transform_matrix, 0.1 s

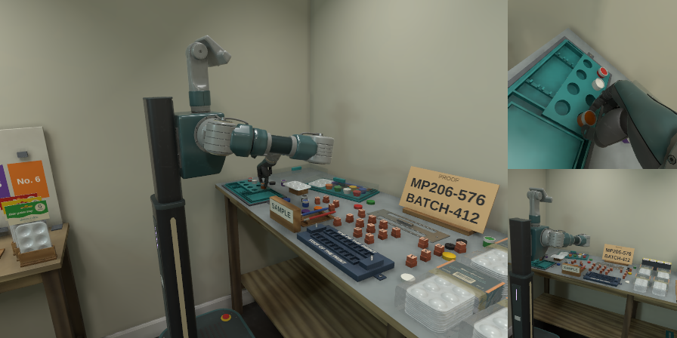R 390 189 39, 0 0 -100, 1 100 0, 12, tips 15 28 124, 15 66 125, 6 44 67, -10 41 60, -21 40 54. Base. Camera -270 -1091 488, 42 87 -25, 90 -44 -4
matrix: -1.000 0.005 -0.002 0.390 0.005 1.000 0.001 0.189 0.002 0.001 -1.000 0.039; gripper: 0.012; thumb: 0.015 0.028 0.124; index: 0.015 0.066 0.125; middle: 0.006 0.044 0.067; ring: -0.010 0.041 0.060; little: -0.021 0.040 0.054
base: 0.000 0.000 0.000

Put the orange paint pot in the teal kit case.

matrix: -1.000 0.005 -0.002 0.390 0.005 1.000 0.001 0.189 0.002 0.001 -1.000 0.032; gripper: 0.000; thumb: 0.015 0.033 0.123; index: 0.016 0.061 0.124; ring: -0.010 0.041 0.059
